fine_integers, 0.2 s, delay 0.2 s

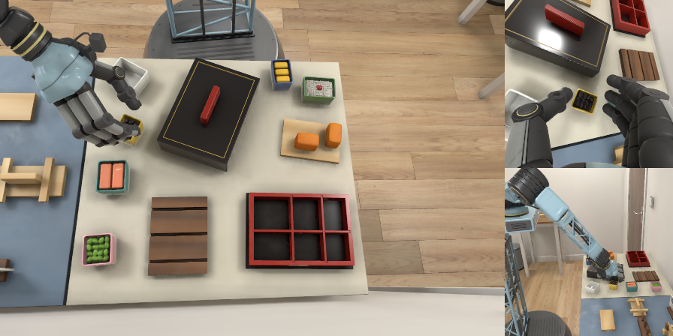R 599 -234 78, 36 53 -77, 93 -24 27, 58, tips 0 -42 176, 30 39 178, 0 39 178, -30 39 178. Camera 939 -83 703, -31 12 -94, 16 98 7
59935,-23376,7764,-21343,-18109,-9695,5763,0,-4152,17610,3034,3934,17827,0,3941,17832,-3035,3933,17842

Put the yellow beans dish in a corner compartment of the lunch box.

60079,-23341,5898,-21300,-18257,-9602,5788,0,-4180,17610,3034,3957,17827,0,3954,17827,-3034,3946,17837
